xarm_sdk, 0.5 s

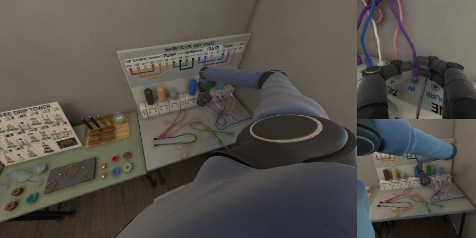R 676 -742 53, -1 -32 -95, 27 91 -31, 6, tips 0 -18 159, 15 6 160, -15 15 160. Base. Head -34 52. Camera 119 -53 901, 51 -35 -79, -57 -82 0
arm.set_servo_cartesian([675.5, -742.2, 52.7, -161.9, 4.5, 165.2])
arm.set_gripper_position(36)
arm.move_thumb(0.0, -18.3, 159.0)
arm.move_index(15.2, 6.3, 160.2)
arm.move_middle(-15.2, 14.9, 160.0)
base.move(0.0, 0.0, 0.0)
head.move(-34.4, 51.6)

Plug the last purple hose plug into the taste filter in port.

arm.set_servo_cartesian([687.5, -745.9, 53.1, -161.5, 3.9, 165.1])
arm.set_gripper_position(0)
arm.move_thumb(0.0, -5.3, 152.5)
arm.move_index(15.2, -3.6, 154.8)
arm.move_middle(-15.2, 4.4, 155.5)
